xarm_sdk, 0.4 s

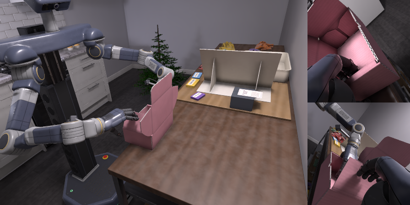R 516 -130 118, 14 55 -82, 20 80 57, 69, tips 15 4 125, 21 87 125, 4 89 125, -12 90 122, -28 91 109. L 550 88 18, 9 0 -100, -6 100 -1, 45, tips 15 -16 124, 21 -76 125, 4 -77 125, -13 -78 121, -27 -80 109. Base. Camera 968 -622 587, -46 74 -49, 87 49 -8
right.set_servo_cartesian([515.9, -130.1, 117.8, 145.1, 0.3, 165.8])
right.set_gripper_position(608)
right.move_thumb(15.3, 4.4, 124.5)
right.move_index(20.6, 87.2, 125.3)
right.move_middle(4.3, 89.1, 124.8)
right.move_ring(-12.1, 89.5, 122.0)
right.move_little(-27.6, 91.2, 108.5)
left.set_servo_cartesian([549.6, 88.5, 17.6, -179.7, 5.2, -176.8])
left.set_gripper_position(403)
left.move_thumb(15.4, -15.9, 123.8)
left.move_index(21.2, -75.8, 124.9)
left.move_middle(3.7, -76.9, 125.1)
left.move_ring(-13.0, -77.8, 121.3)
left.move_little(-27.4, -79.8, 109.1)
base.move(0.0, 0.0, 0.0)

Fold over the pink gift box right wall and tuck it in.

right.set_servo_cartesian([519.5, -95.8, 92.4, 145.1, 0.2, 168.0])
right.set_gripper_position(622)
right.move_index(21.6, 90.5, 126.2)
right.move_middle(4.4, 89.2, 124.8)
right.move_ring(-12.1, 89.7, 122.0)
right.move_little(-27.8, 91.1, 108.5)
left.set_servo_cartesian([548.6, 90.2, -6.8, -182.9, 5.1, -177.3])
left.set_gripper_position(496)
left.move_thumb(15.3, -15.8, 123.8)
left.move_index(22.5, -96.3, 125.4)
left.move_middle(3.8, -77.8, 125.1)
left.move_ring(-13.1, -78.5, 121.3)
left.move_little(-27.4, -79.9, 109.2)
base.move(0.0, 0.1, 0.0)
